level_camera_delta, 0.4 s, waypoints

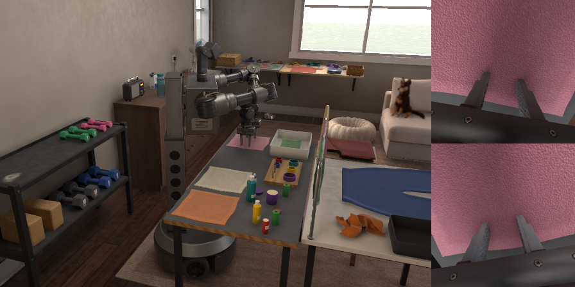R 201 890 2264, 0 100 0, 95 0 -32, 42. L 253 890 2415, 0 100 0, -95 0 32, 42. Base. Camera 906, 0 36 93, 100 -1 0

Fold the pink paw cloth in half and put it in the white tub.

R500501500500500500493 L500501500500500500493 B500500500
